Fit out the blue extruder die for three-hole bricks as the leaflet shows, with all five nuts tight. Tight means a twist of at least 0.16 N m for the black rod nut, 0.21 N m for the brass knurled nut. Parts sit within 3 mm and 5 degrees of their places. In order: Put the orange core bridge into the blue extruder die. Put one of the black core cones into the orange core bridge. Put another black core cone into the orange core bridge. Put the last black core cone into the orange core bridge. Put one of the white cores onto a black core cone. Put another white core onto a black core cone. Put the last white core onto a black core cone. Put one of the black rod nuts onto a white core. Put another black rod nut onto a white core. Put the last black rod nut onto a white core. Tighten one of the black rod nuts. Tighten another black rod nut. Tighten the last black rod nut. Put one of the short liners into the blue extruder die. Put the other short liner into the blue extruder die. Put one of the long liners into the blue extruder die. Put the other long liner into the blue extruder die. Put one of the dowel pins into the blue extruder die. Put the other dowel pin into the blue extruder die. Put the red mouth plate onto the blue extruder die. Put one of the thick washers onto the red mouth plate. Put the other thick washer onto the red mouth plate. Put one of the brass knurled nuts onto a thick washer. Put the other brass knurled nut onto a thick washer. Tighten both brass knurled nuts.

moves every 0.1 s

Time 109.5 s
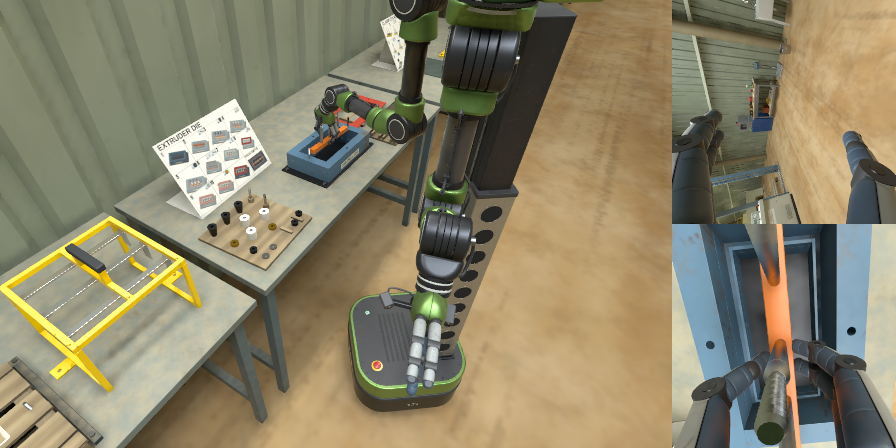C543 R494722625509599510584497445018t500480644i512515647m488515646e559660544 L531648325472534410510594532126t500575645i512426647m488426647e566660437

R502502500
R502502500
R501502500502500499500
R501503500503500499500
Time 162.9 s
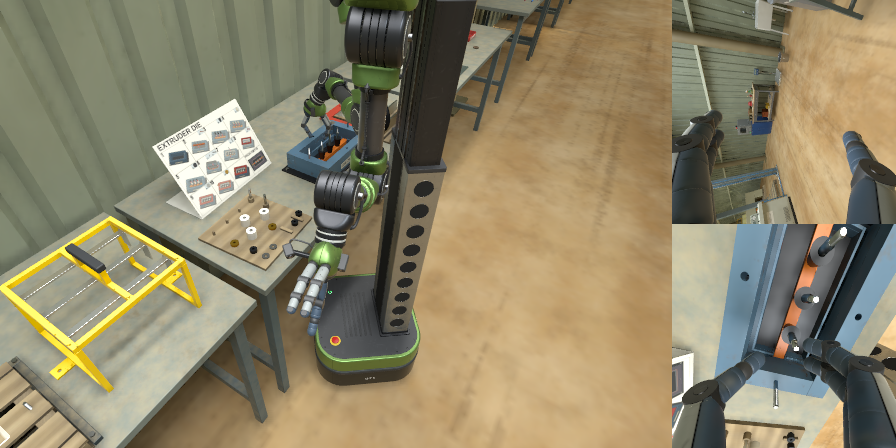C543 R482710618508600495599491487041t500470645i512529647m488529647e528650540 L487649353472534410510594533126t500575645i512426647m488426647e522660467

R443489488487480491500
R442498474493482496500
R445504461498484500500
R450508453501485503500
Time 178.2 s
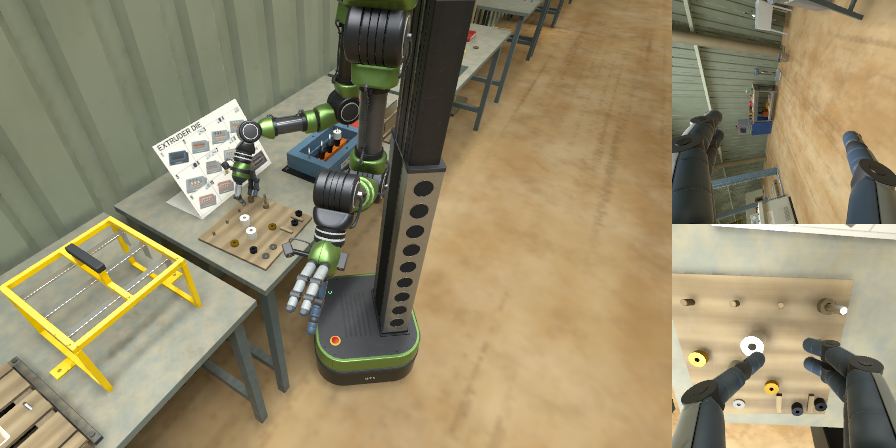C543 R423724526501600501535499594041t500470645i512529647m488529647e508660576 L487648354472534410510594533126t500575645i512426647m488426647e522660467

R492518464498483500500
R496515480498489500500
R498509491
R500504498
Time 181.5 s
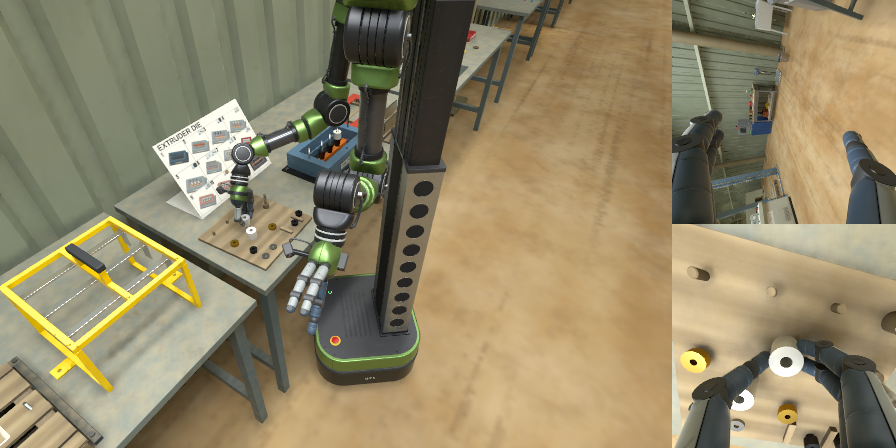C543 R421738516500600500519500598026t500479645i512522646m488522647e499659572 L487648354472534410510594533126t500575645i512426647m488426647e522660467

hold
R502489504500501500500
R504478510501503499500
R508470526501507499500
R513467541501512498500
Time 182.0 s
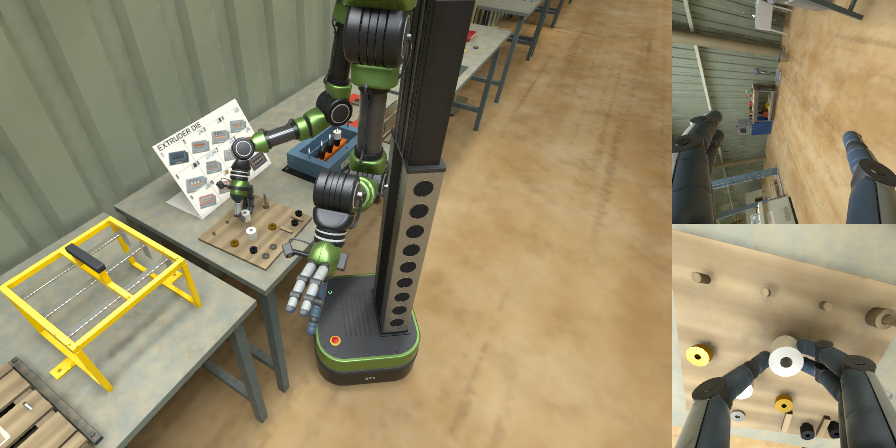C543 R421732519500600500522500598026t500479645i512522646m488522647e502660573 L487649354472534410510594533126t500575645i512426647m488426647e522660467

R518468554501515497500t500510497i500493498m500490497
R520469560501517497500t500511496i500492498
R520471562502517497500t500512495i500491497m500488496
R520472563502517497500t500512496
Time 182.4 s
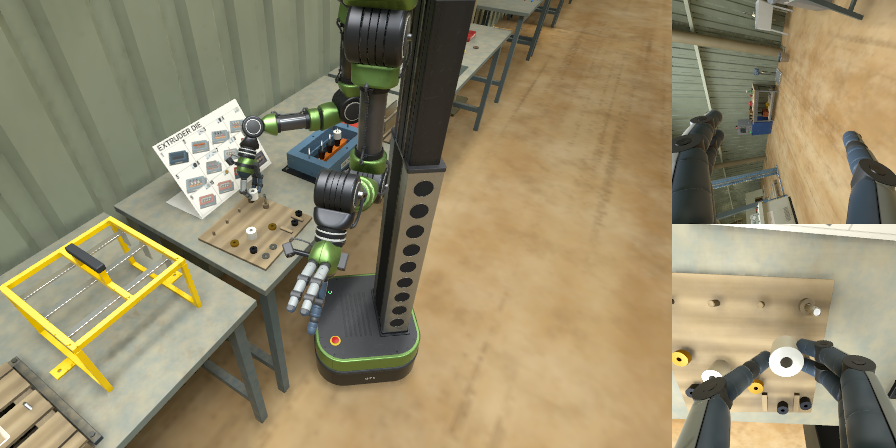C543 R428722538503600501540498592025t500480645i512522646m488522647e515660579 L487648354472534410510594533126t500575645i512426647m488426647e522660467

R520474563502517497500
R520476564502518497500
R521479565502520497500
R521481566502522498500
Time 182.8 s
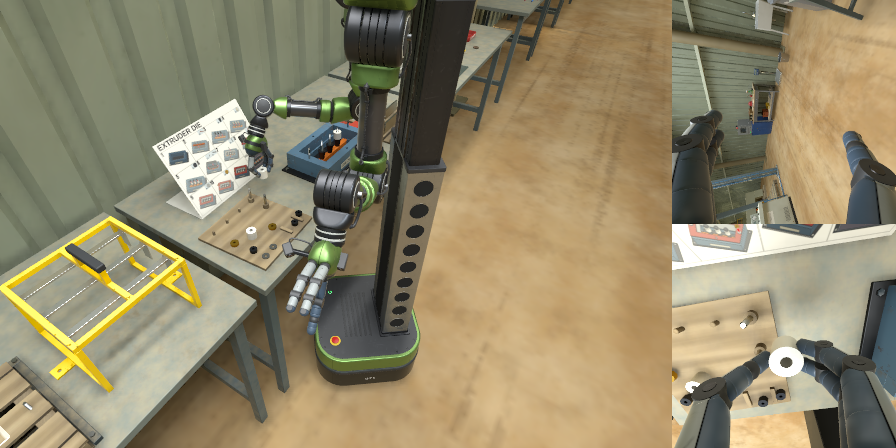C543 R435713559507600501558496582025t500479645i512521646m488522646e527659579 L487648354472534410510594533126t500575645i512426647m488426647e522660467

R521483567502526499500
R521485568501529499500
R521487568501531499500
R521488568501532499500
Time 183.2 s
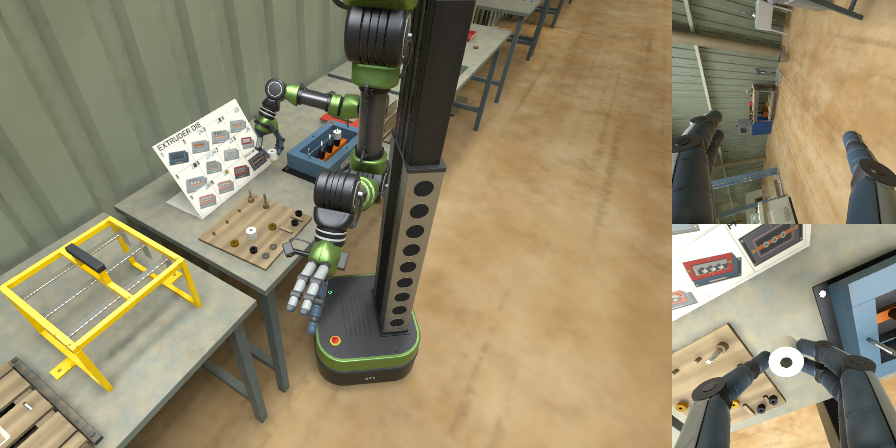C543 R442708581508600498580495559025t500479645i512521646m488522646e535657573 L487648354472534410510594533126t500575645i512426647m488426647e522660467

R522490568502533499500
R522491568502533499500
R524492568502533499500
R527492567501532500500
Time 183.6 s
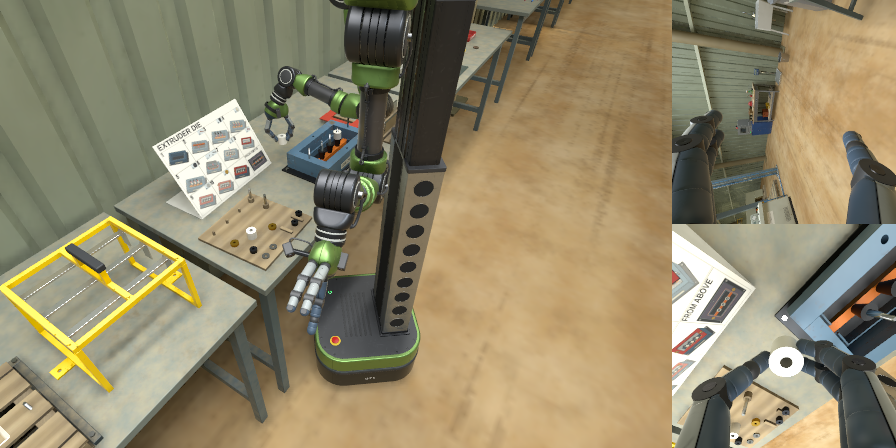C543 R449705603508600496597494525025t500479645i512521646m488522646e534656564 L487648354472534410510594533126t500575645i512426647m488426647e522660467

R532492565501532500500
R538493560502532499500
R548494548502533499500
R558497536502533499500
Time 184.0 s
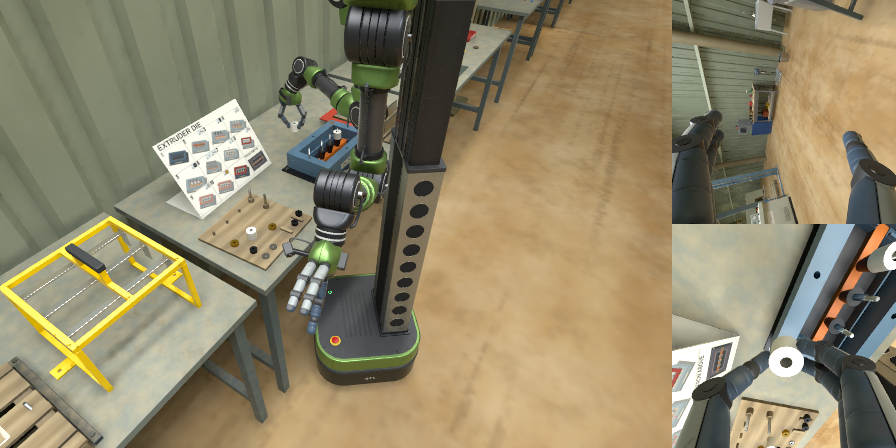C543 R461702623506600494599493488025t500479645i512521646m488522646e528656557 L487648354472534410510594533126t500575645i512426647m488426647e522660467

R566501523503534500500
R569506514504533501500
R566510507505532502500
R559514504506529501500
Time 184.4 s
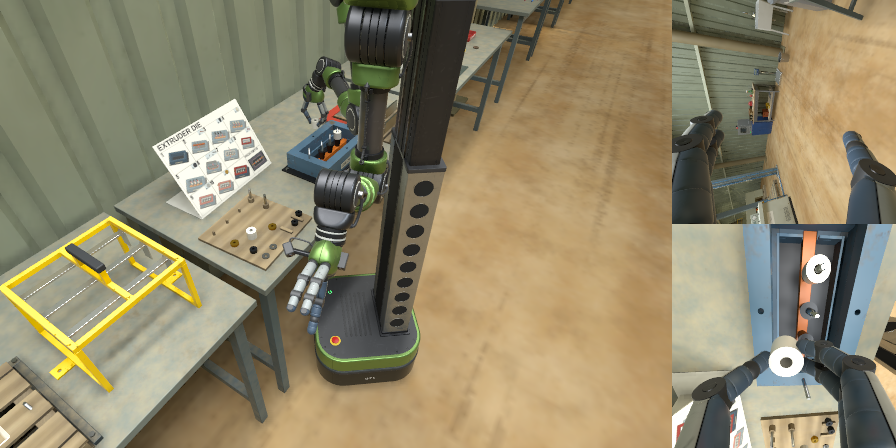C543 R483703629502600495587496452025t500479645i512521646m488522646e524652541 L487648354472534410510594533126t500575645i512426647m488426647e522660467

R544516502505524501500
R530517502504517500500
R516513502502510500500
hold
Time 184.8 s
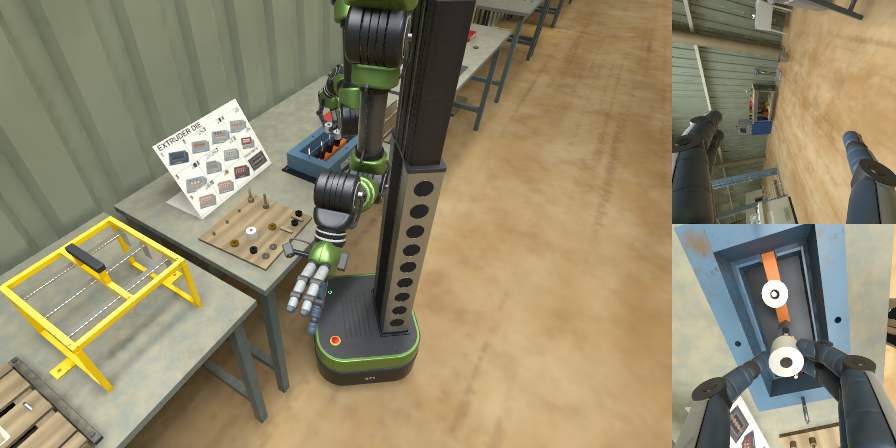C543 R495708629500600499574500433025t500479645i512521646m488522646e516648532 L487648354472534410510594533126t500575645i512426647m488426647e522660467

hold
hold
hold
hold
hold
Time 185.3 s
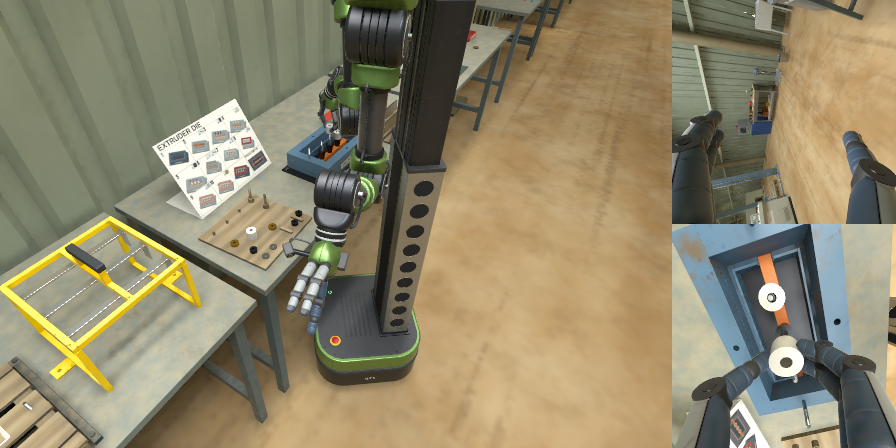C543 R496709629500600500573500432025t500479645i512521646m488522646e516648532 L487648354472534410510594533126t500575645i512426647m488426647e522660467

hold
R501500501
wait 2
R500506501499500500500
R500514502
R500523502498500499500
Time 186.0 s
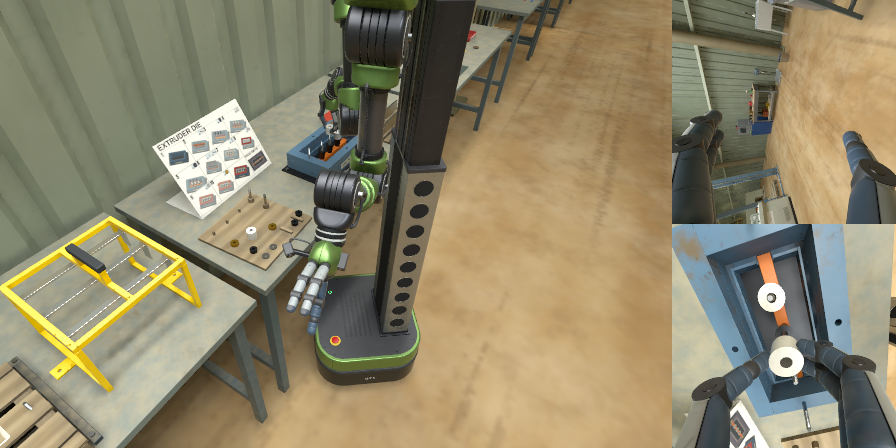C543 R496711629500600499573499432025t500479645i512521646m488522646e516648533 L487648354472534410510594533126t500575645i512426647m488426647e522660467

R500529501
R501529501
R501526500
R501520500
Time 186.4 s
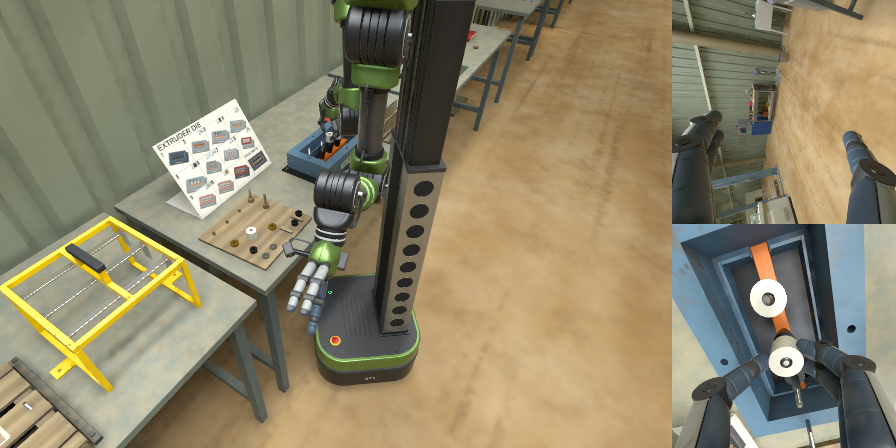C543 R496720630501600498573498432025t500479645i512521646m488522646e516649535 L487648354472534410510594533126t500575645i512426647m488426647e522660467

R501514500
R501508501
R501504501
hold
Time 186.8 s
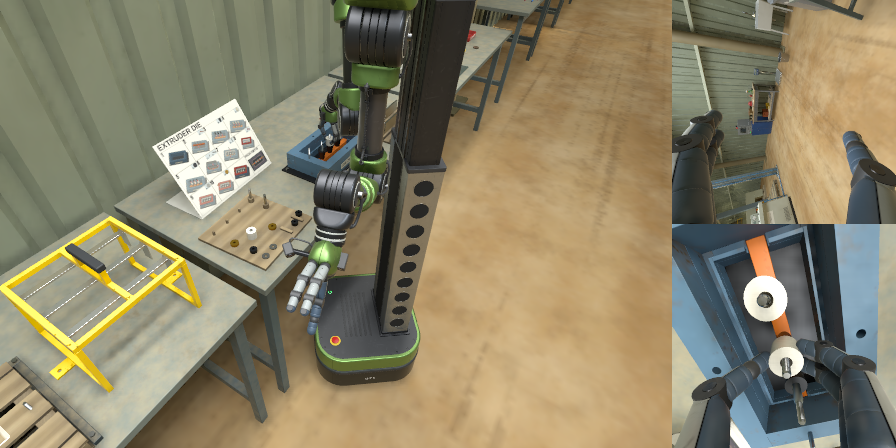C543 R496724630501600498573498432025t500479645i512521646m488522646e516650535 L487648354472534410510594533126t500575645i512426647m488426647e522660467

hold
Rt500508497i500494498m500491497
Rt500503499i500498499m500497499
Rt500499500i500501500m500501500
Rt500498500i500502500m500502500
Rt500497500i500503500m500503500
Rt500496500i500504500m500504500
Rt500494500i500506500m500505500
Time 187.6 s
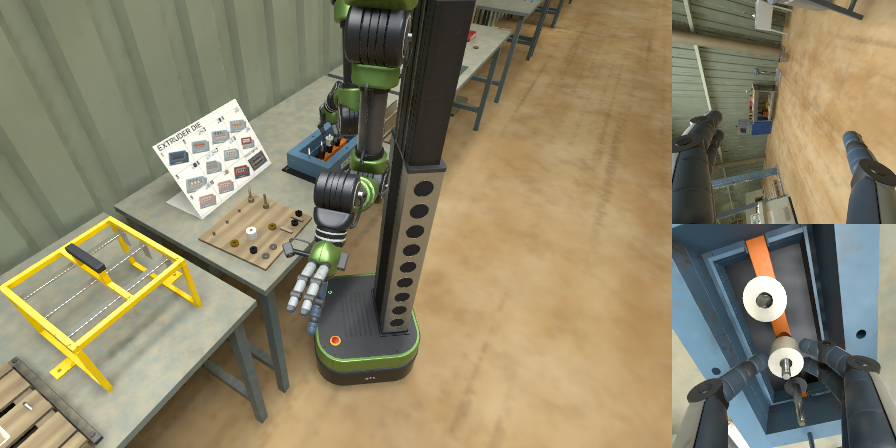C543 R496724630501600498573498432034t500475645i512525646m488526646e516650535 L487648354472534410510594533126t500575645i512426647m488426647e522660467

Ri500504500
hold
Rt500498500
R500498501
R500488501
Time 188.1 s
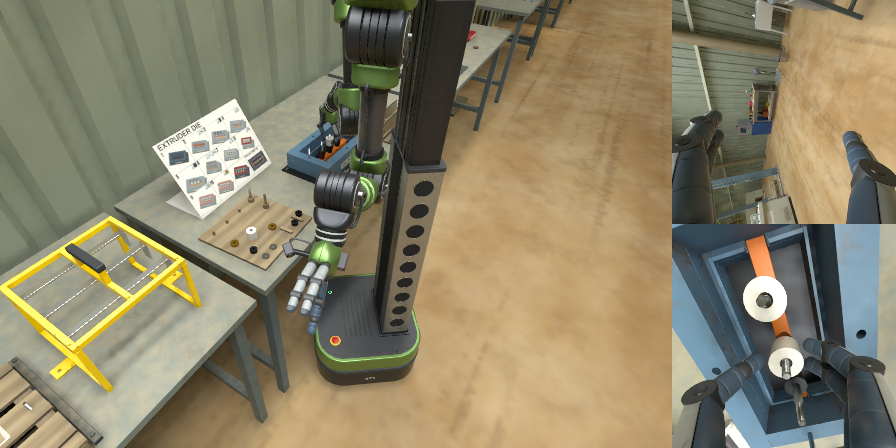C543 R496724630501600498573498432041t500470645i512528646m488529646e516650535 L487648354472534410510594533126t500575645i512426647m488426647e522660467

R499476500500499500500
R491463498497495499500
R480457495494489497500
R463461490490481494500
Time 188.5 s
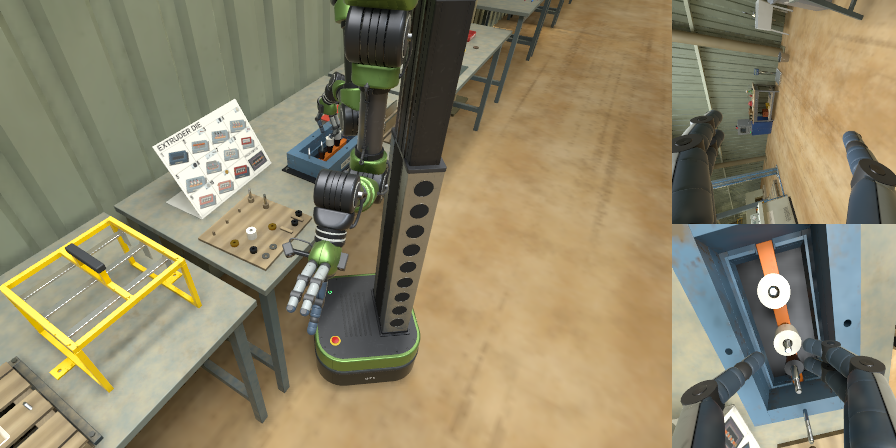C543 R494716629502600497575496434042t500470645i512528646m488529646e519650536 L487648354472534410510594533126t500575645i512426647m488426647e522660467

R450471485487475492500
R442481477485472492500
R441488470486471493500
R444493460490470496500
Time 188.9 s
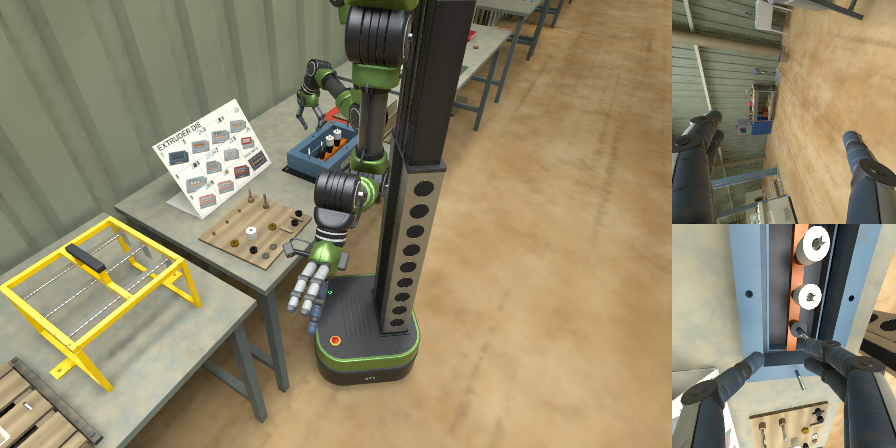C543 R475706622515598484591480463042t500470645i512528646m488529646e528655552 L487648354472534410510594533126t500575645i512426647m488426647e522660467

R449496452494469499500
R455500445497468502500
R461502441498468504500
R467505438499468505500
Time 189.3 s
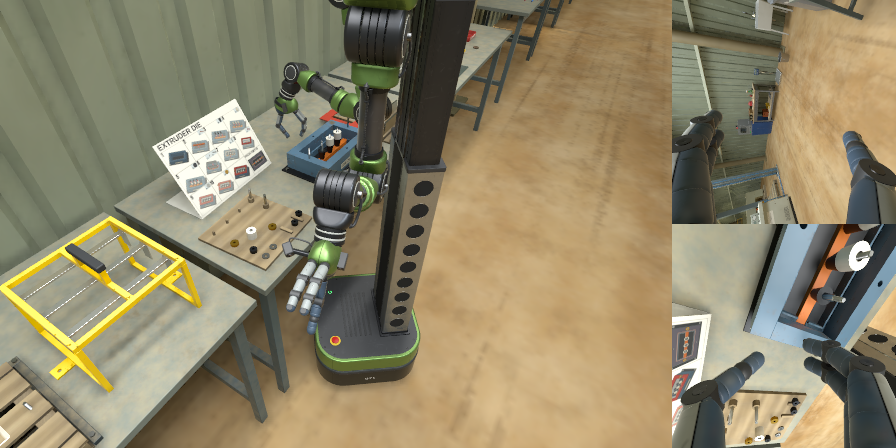C543 R459705605521597486598479499042t500470645i512528646m488529646e533656562 L487648354472534410510594533126t500575645i512426647m488426647e522660467

R471506436499469505500
R475508434498469505500
R479509433498468504500
R482510432498468504500
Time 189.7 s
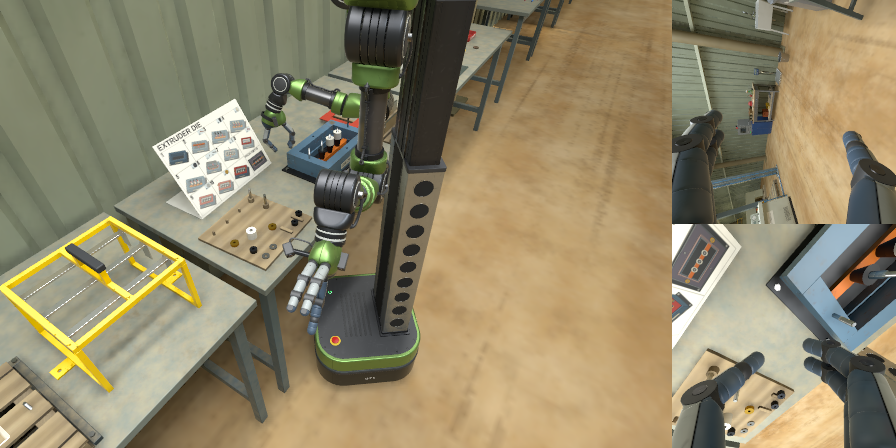C543 R449707584520598494592483535042t500470645i512528646m488529646e537657572 L487648354472534410510594533126t500575645i512426647m488426647e522660467

R485511432499468504500
R487511431499469505500
R488511431498468504500
R489512431498468504500
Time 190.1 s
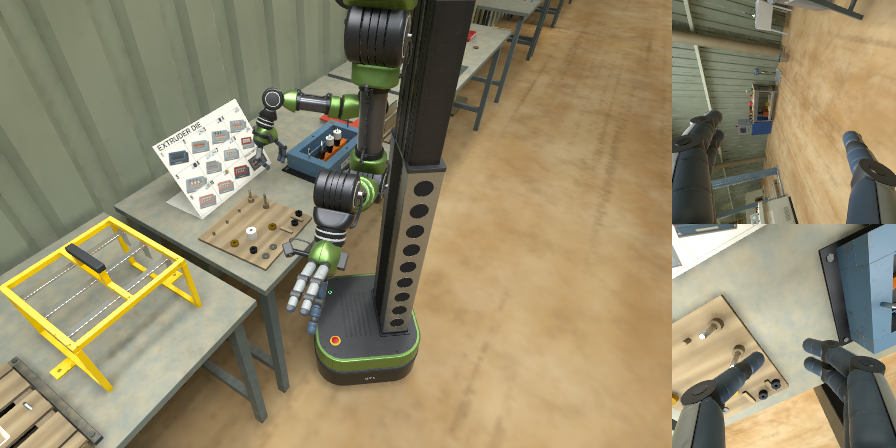C543 R444710564518598501577486562042t500470645i512528646m488529646e533658580 L487648354472534410510594533126t500575645i512426647m488426647e522660467

R489512431498468504500
R489513431498469504500
R488514431498470504500
R488515432497474504500
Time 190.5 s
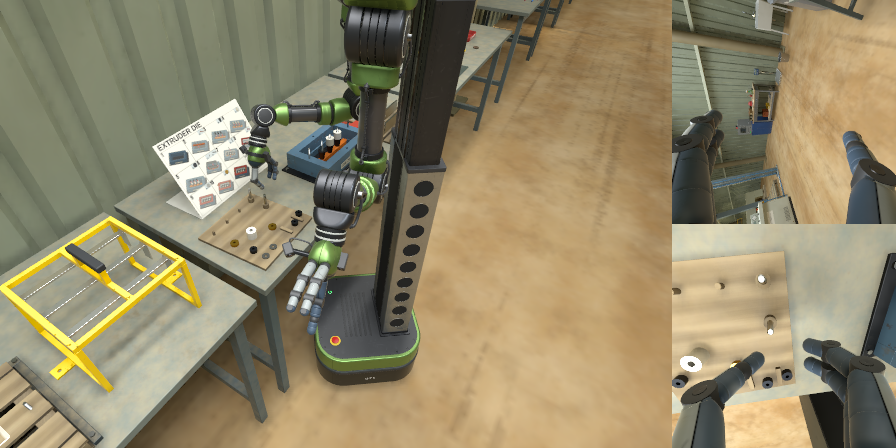C543 R440714541513599506550489586042t500470645i512528646m488529646e521660582 L487648354472534410510594533126t500575645i512426647m488426647e522660467

R487516433496477505500
R486517434494479505500
R485518436494479505500
R485518440494481504500
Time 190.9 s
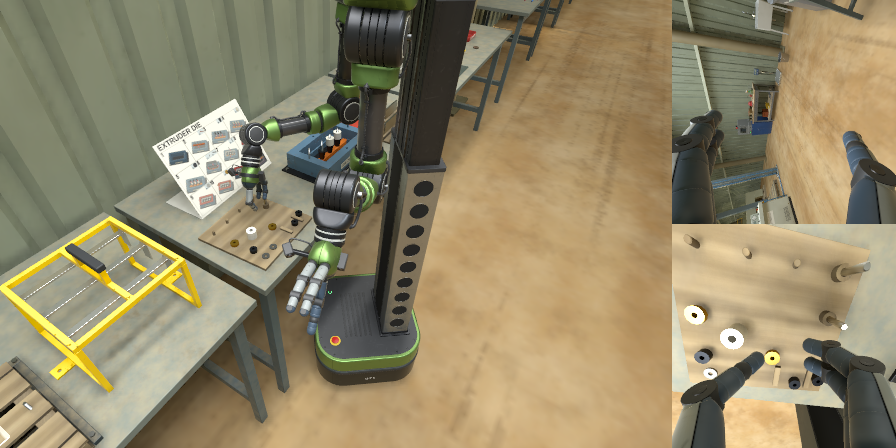C543 R434720516505600505522494597042t500470645i512528646m488529646e508660576 L487648354472534410510594533126t500575645i512426647m488426647e522660467

R486519447495483504500
R489519461496487503500
R493519476497491503500
R497513489498495502500
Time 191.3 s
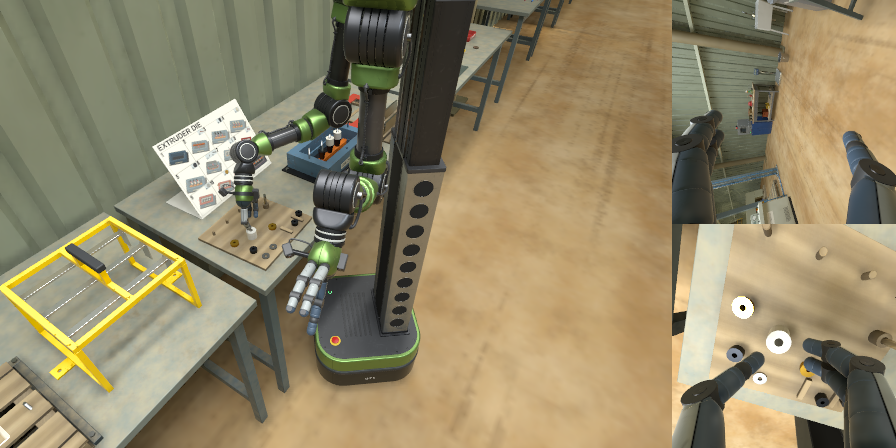C543 R429727501501600501506499600042t500470645i512528646m488529646e499659569 L487649354472534410510594533126t500575645i512426647m488426647e522660467

R500507496
hold
hold
hold
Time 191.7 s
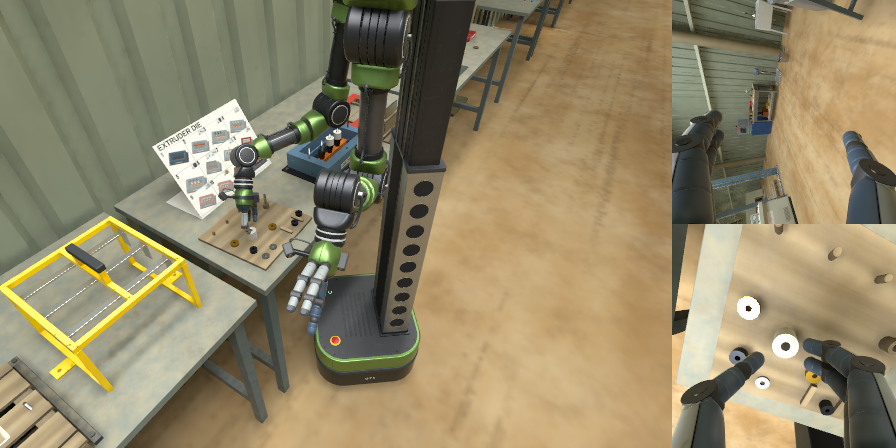C543 R429729500500600500504500600042t500470645i512528646m488529646e498659568 L487648354472534410510594533126t500575645i512426647m488426647e522660467

hold
R501510502499500500500
R501520502
R501525502
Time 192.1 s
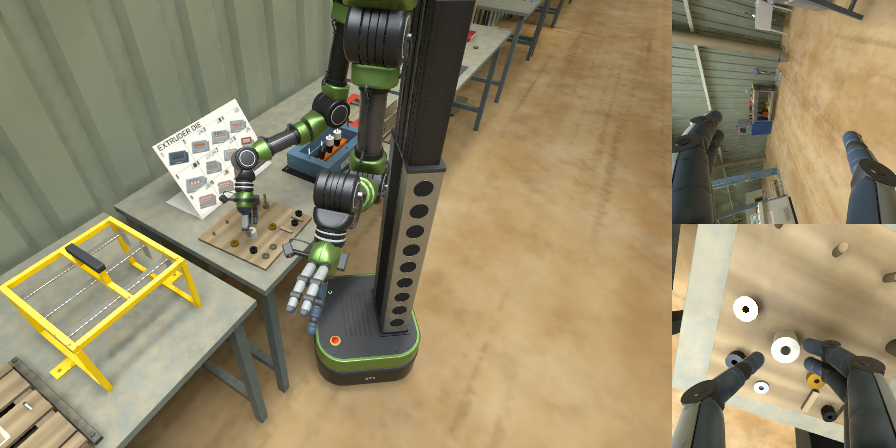C543 R429733500500600500504500600042t500470645i512528646m488529646e498659568 L487648354472534410510594533126t500575645i512426647m488426647e522660467

R501523502
R501515502
hold
hold
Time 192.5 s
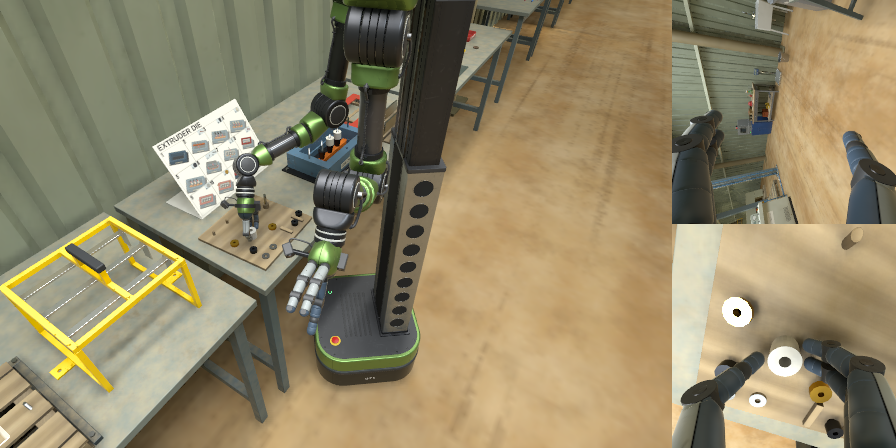C543 R429738500500600500504500600042t500470645i512528646m488529646e497658567 L487648354472534410510594533126t500575645i512426647m488426647e522660467

R501500501
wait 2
Rt500508500i500493500m500492500
Rt500501500i500500501m500499500
Rt500505499i500496500m500496499
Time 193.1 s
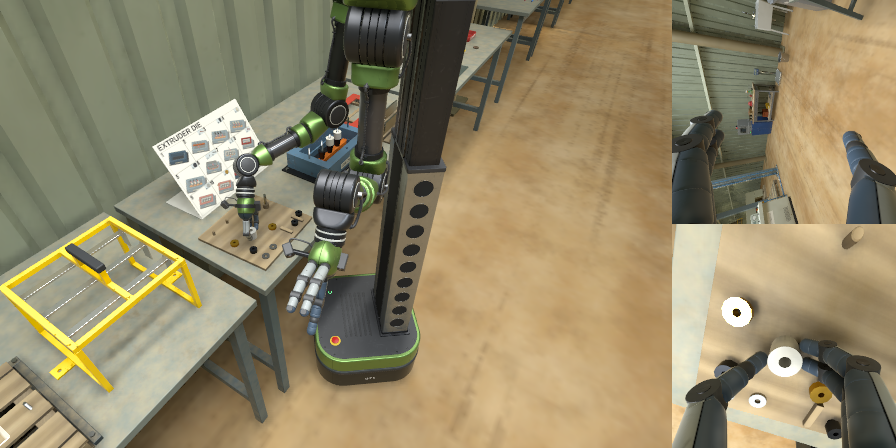C543 R429738500500600500504500600035t500473645i512526646m488526646e497658567 L487648354472534410510594533126t500575645i512426647m488426647e522660467

Rt500504500i500496500m500495500
Rt500504500i500495500m500496500
Rt500503501i500496501m500496501
Rt500499500i500500501m500499500
Rt500504499i500497499m500496499
Rt500509497i500493497m500493498
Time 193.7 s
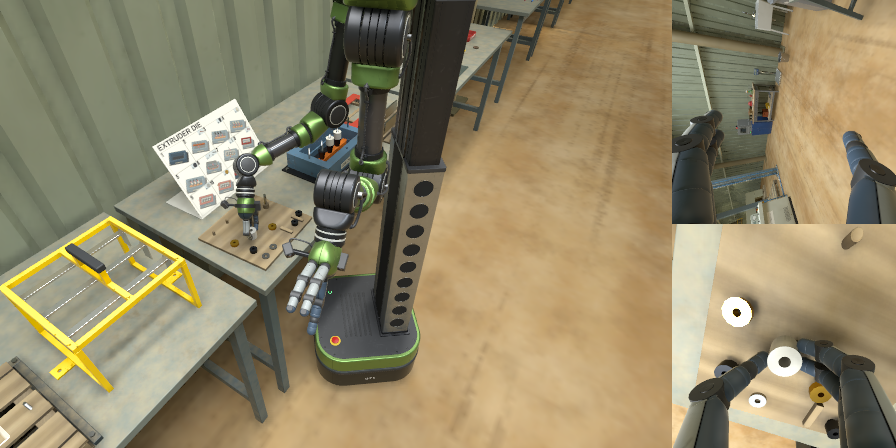C543 R429738500500600500504500600027t500478645i512522647m488521646e497658567 L487648354472534410510594533126t500575645i512426647m488426647e522660467

Rt500513496i500490496m500491497
hold
Rt500512496i500491497m500490497
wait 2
R501488503500501500500
R502478508500503500500
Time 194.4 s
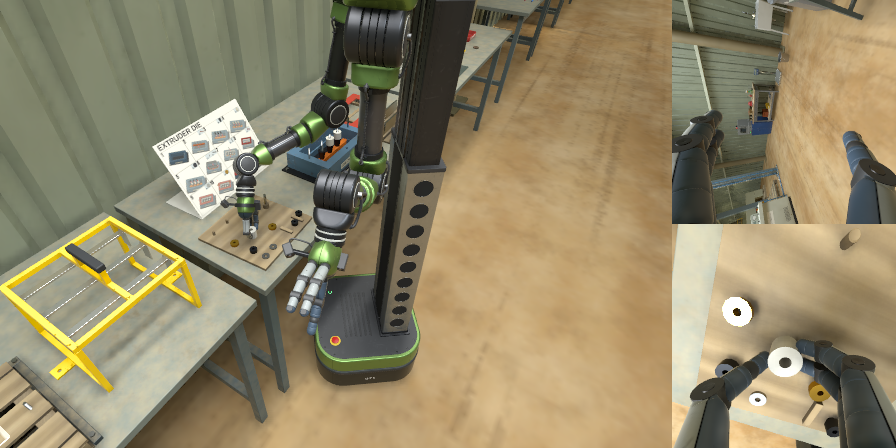C543 R429736501500600500504500600025t500479645i512521646m488521646e497658567 L487648354472534410510594533126t500575645i512426647m488426647e522660467

R505469523500509500500
R509466540500515500500
R512467553500519500500
R513468560500521500500
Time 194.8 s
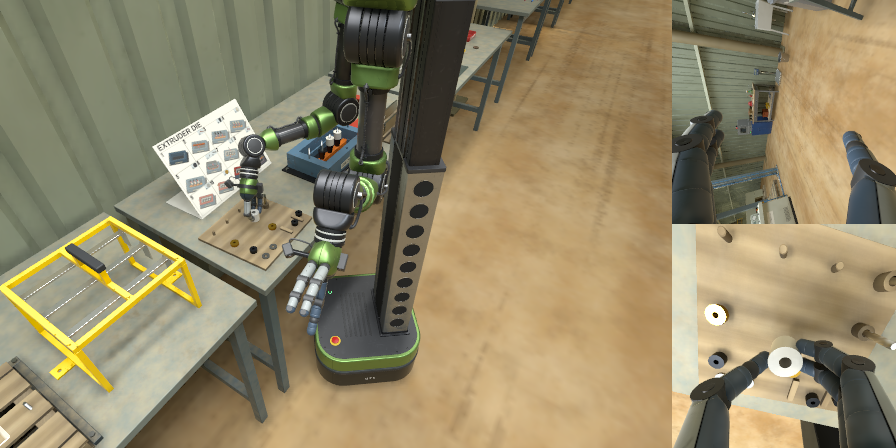C543 R431727511500600499518501598025t500479645i512521646m488521646e507660575 L487649354472534410510594533126t500575645i512426647m488426647e522660467

R513471562501522500500
R513474564501522499500
R512476564501522498500
R511478565500521497500
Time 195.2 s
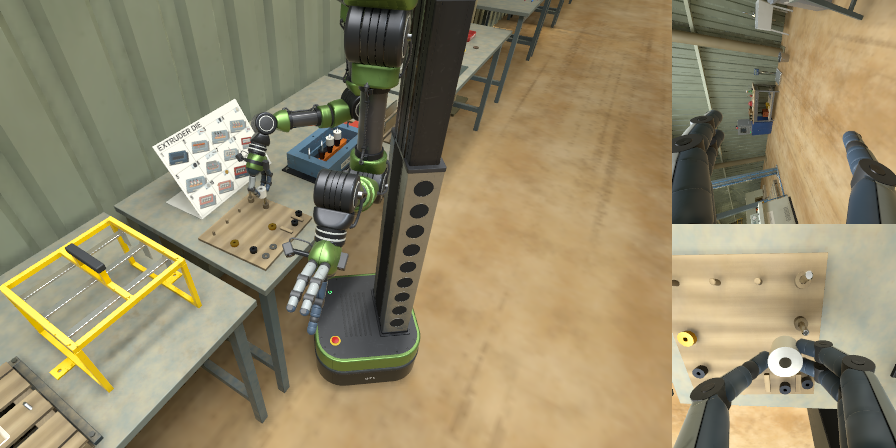C543 R436716534501600499545500589025t500479645i512521646m488521646e522660583 L487648354472534410510594533126t500575645i512426647m488426647e522660467

R511479566500521496500
R511481567500521496500
R511482567500521496500
R511483567500521495500
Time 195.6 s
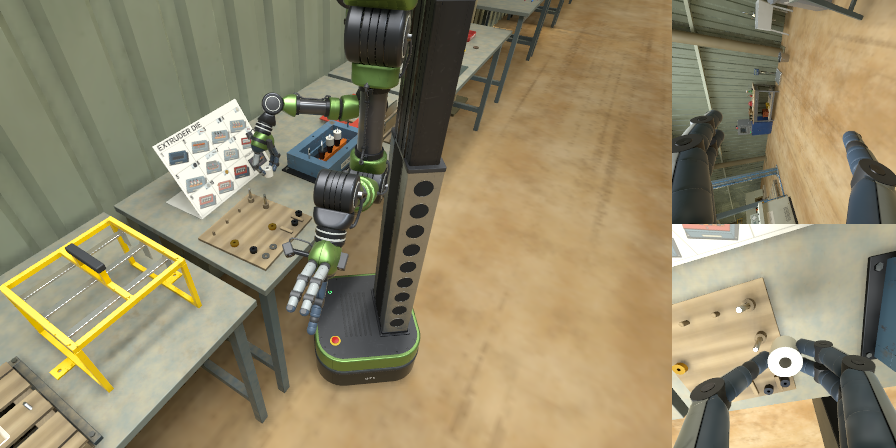C543 R440710557506600497565499576025t500479645i512521646m488521646e533658581 L487648354472534410510594533126t500575645i512426647m488426647e522660467

R512484568500521495500
R514485568500521495500
R517486567500521495500
R519487566500521495500
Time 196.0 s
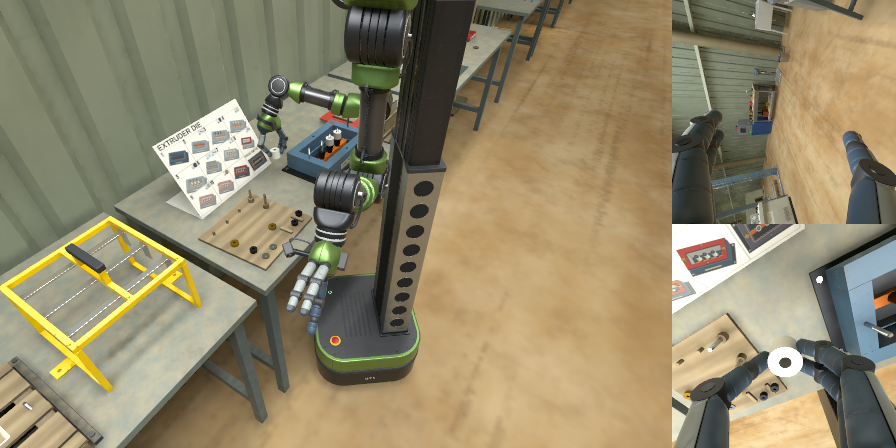C543 R445705579510599493582496558025t500479645i512521646m488521646e537657573 L487648354472534410510594533126t500575645i512426647m488426647e522660467

R523488565500521495500
R528490564500521495500
R533492561499521495500
R539494559499521495500
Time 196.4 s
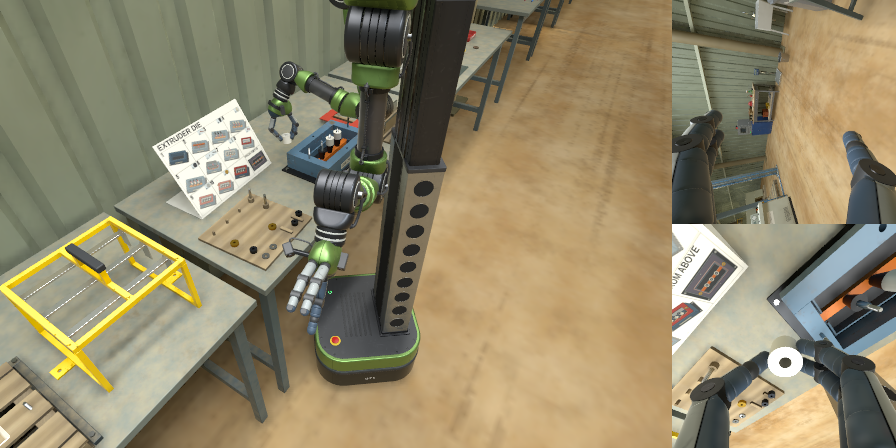C543 R453702597513599489592493539025t500479645i512521646m488521646e534656564 L487648354472534410510594533126t500575645i512426647m488426647e522660467

R544496555500521495500
R549499550501521496500
R553504539504523499500
R555509528508526503500
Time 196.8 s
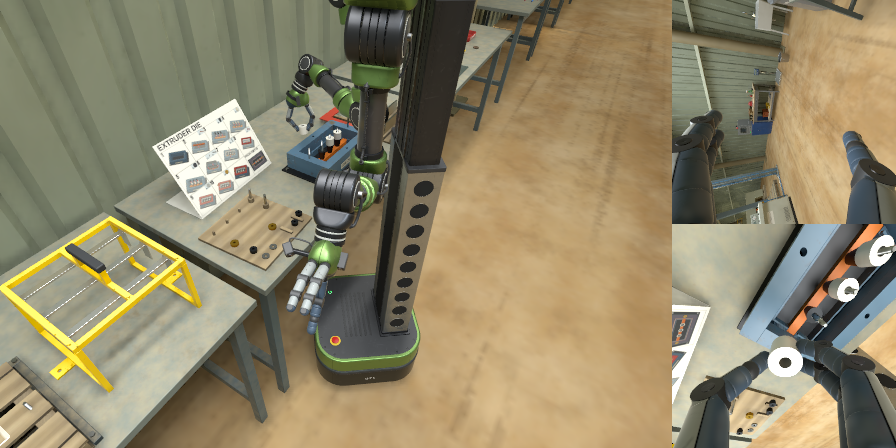C543 R471701615512598486599490511025t500479645i512521646m488521646e529656555 L487648354472534410510594533126t500575645i512426647m488426647e522660467

R553513514511527506500
R547515504513525507500
R535517499511520506500
R523518498508514504500
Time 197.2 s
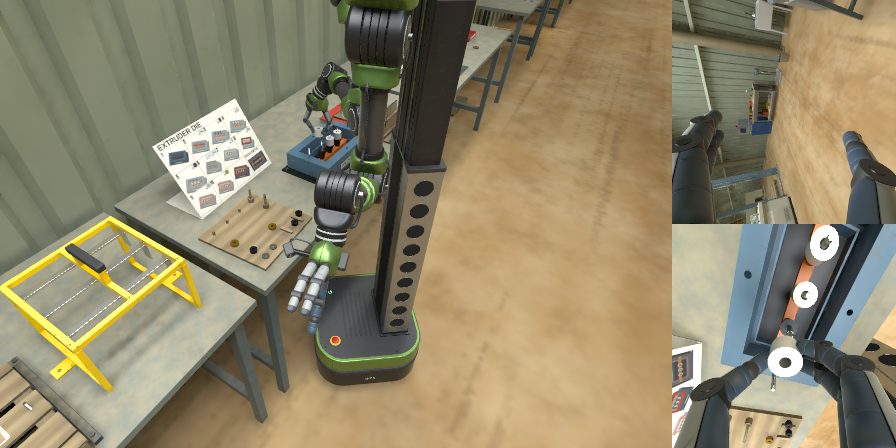C543 R484706616502600496599497485025t500479645i512521646m488521646e525648534 L487648354472534410510594533126t500575645i512426647m488426647e522660467

R512514500505508502500
R506508501
hold
hold
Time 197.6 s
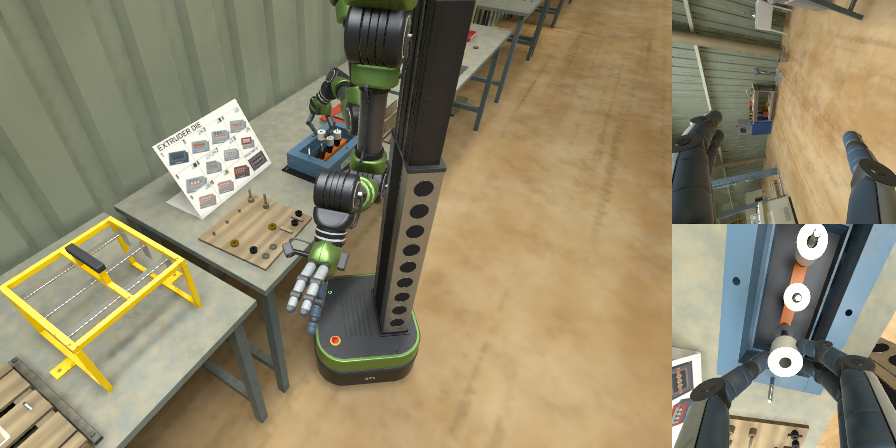C543 R487709616500600500598500478025t500479645i512521646m488521646e522646529 L487648354472534410510594533126t500575645i512426647m488426647e522660467

hold
hold
hold
hold
hold
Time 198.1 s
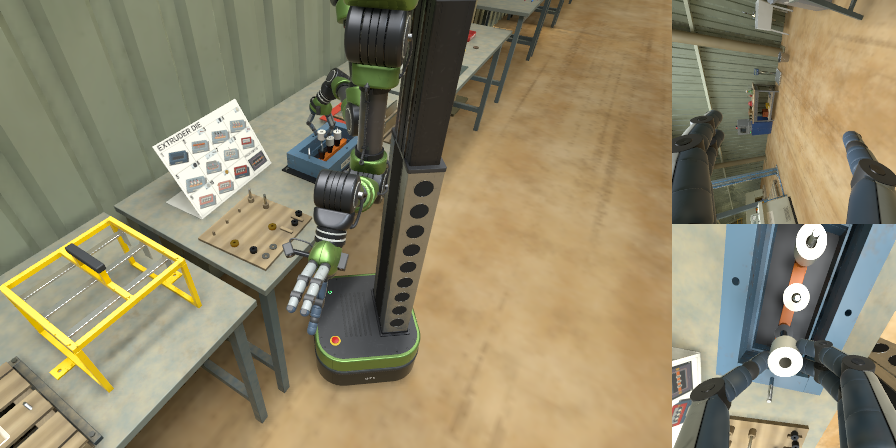C543 R487709616500600500598500478025t500479645i512521646m488521646e523645529 L487648354472534410510594533126t500575645i512426647m488426647e522660467

hold
hold
R500500501
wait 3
R500507501
R500514501499501500500
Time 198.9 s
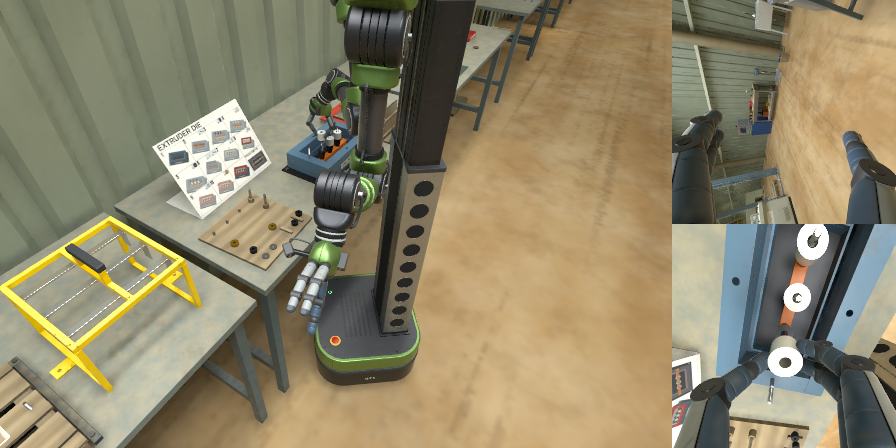C543 R487710616500600500598500478025t500479645i512521646m488521646e523646529 L487648354472534410510594533126t500575645i512426647m488426647e522660467

R500523501
R500528501
R501529500
R501526500
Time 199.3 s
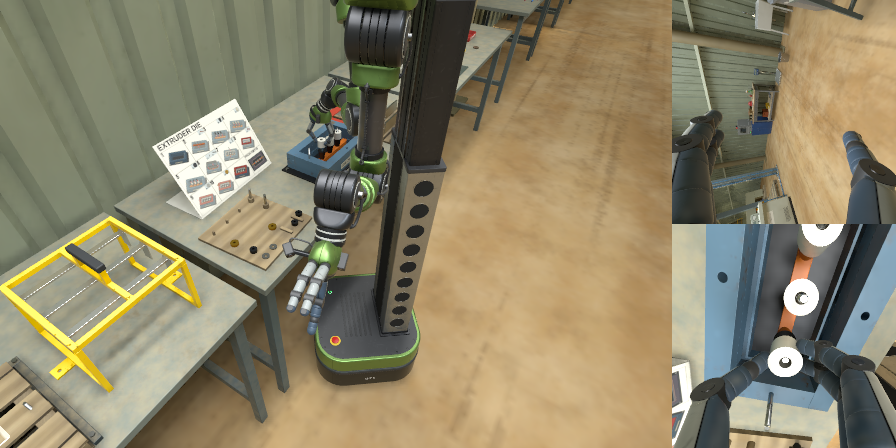C543 R487719616501600499597499477025t500479645i512521646m488521646e523646531 L487648354472534410510594533126t500575645i512426647m488426647e522660467

R501520501
R500514501
R500508501
hold
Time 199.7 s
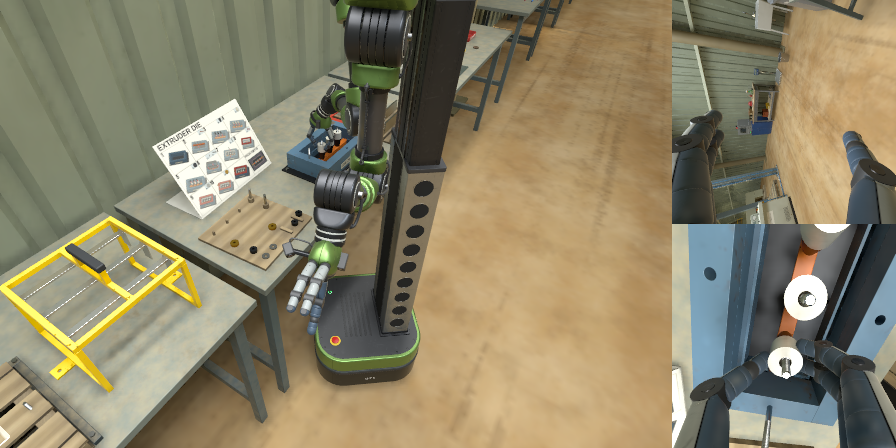C543 R487724616500600499597499477025t500479644i512521646m488521646e522647532 L487648354472534410510594533126t500575645i512426647m488426647e522660467

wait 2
Rt500505499i500495499m500495499
Rt500501500i500499500m500500501
Rt500499500i500501500m500502500
Rt500497500i500503500m500503500
Rt500496500i500504500m500503500
Rt500497500m500503500
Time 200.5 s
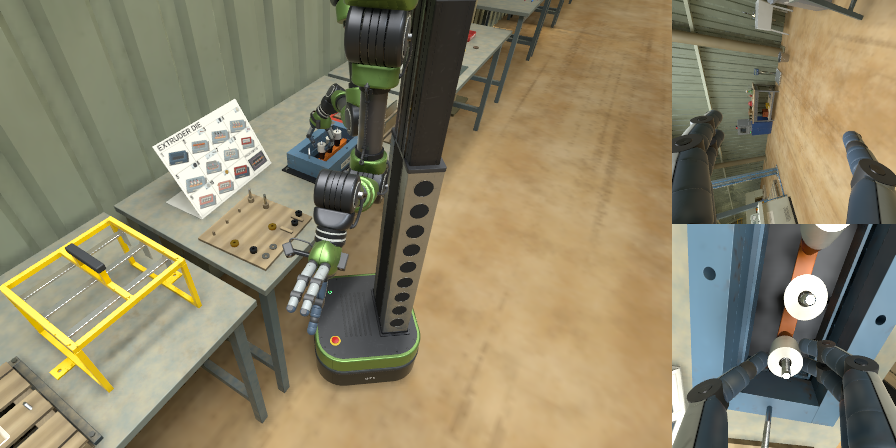C543 R487724616501600499597499477032t500475645i512525647m488524647e522647532 L487648354472534410510594533126t500575645i512426647m488426647e522660467

hold
Rt500499500m500502500
R501494501t500498500i500501500
R501482501m500501500
R495469502500496500500m500501500
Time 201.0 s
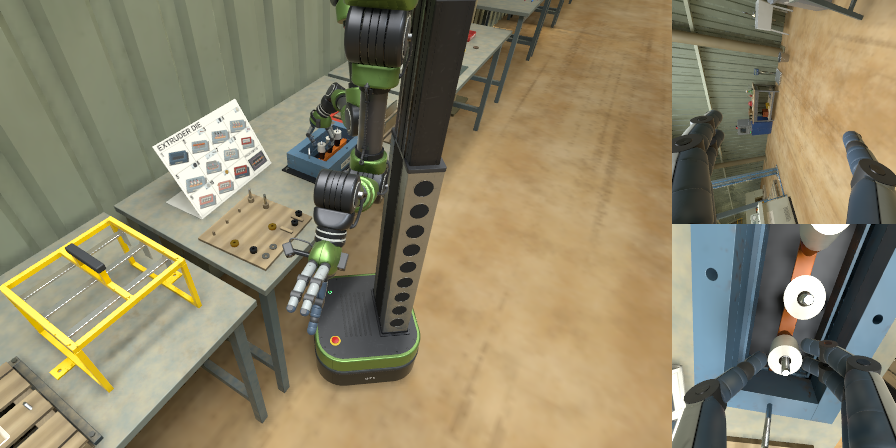C543 R487722616500600499597499477037t500473645i512527647m488526647e522647531 L487648354472534410510594533126t500575645i512426647m488426647e522660467

R485458504500489500500t500499501
R471456507500481500500
R457460510499473500500
R447466511499468500500
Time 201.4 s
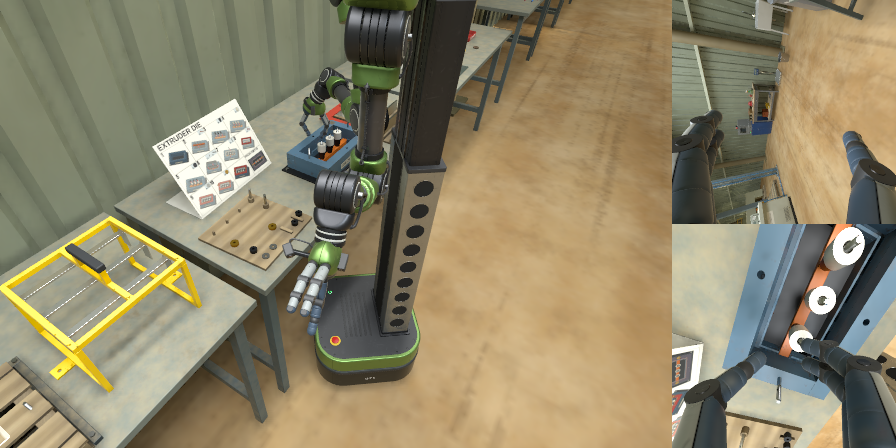C543 R479708618501600500600499495038t500472646i512527647m488527647e528650538 L487649354472534410510594533126t500575645i512426647m488426647e522660467

R440470509499465501500
R438474500499464501500
R440478485499464501500
R448484467499464500500
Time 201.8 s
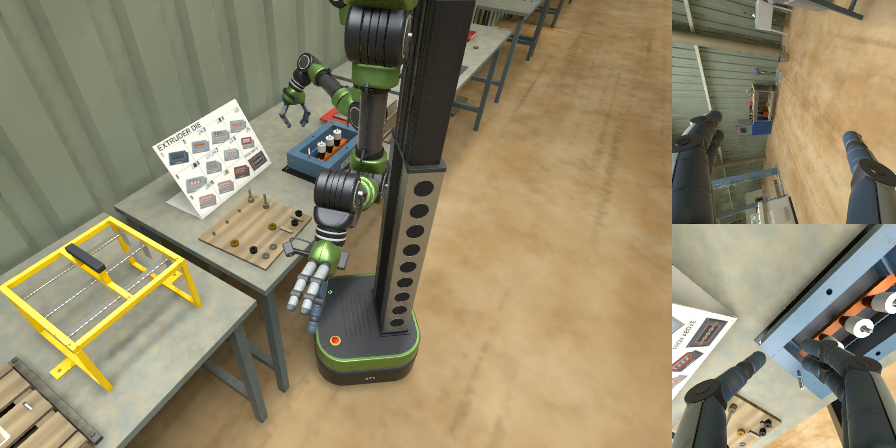C543 R459699619501600500594499535038t500472646i512527647m488527647e528657558 L487648354472534410510594533126t500575645i512426647m488426647e522660467

R459490451499464501500
R471496440499464501500
R482501434498464501500
R490506431499464501500
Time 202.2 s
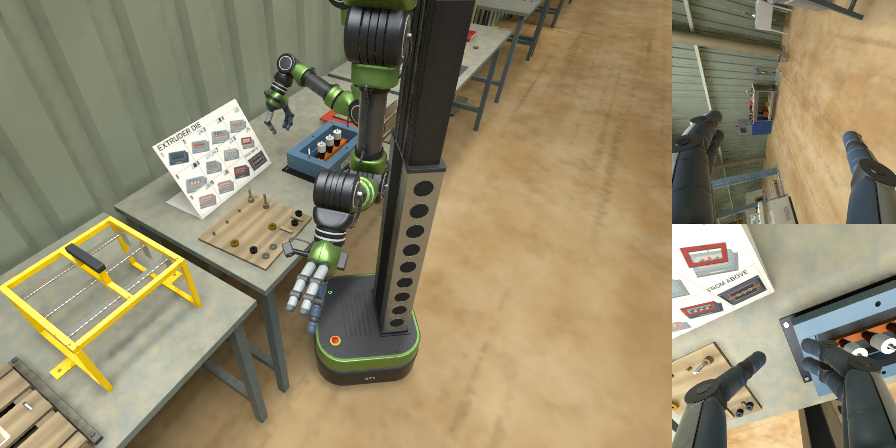C543 R447697604501600500575499567038t500472646i512527647m488527647e529658567 L487648354472534410510594533126t500575645i512426647m488426647e522660467

R497510431498464500500
R503513431498465500500
R508515432498465500500
R514518433498464501500
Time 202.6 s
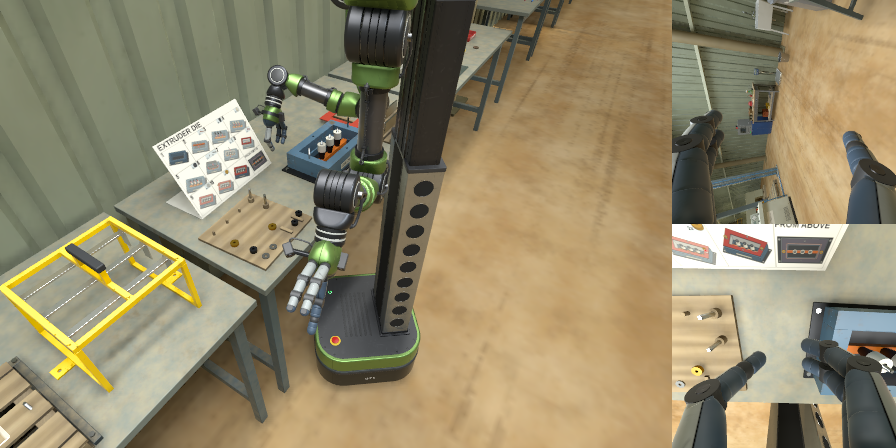C543 R446700581502600501542499591038t500472646i512527647m488527647e534657573 L487648354472534410510594533126t500575645i512426647m488426647e522660467

R519521434499464501500
R522523436499464500500
R525525438498464500500
R526527442498464500500
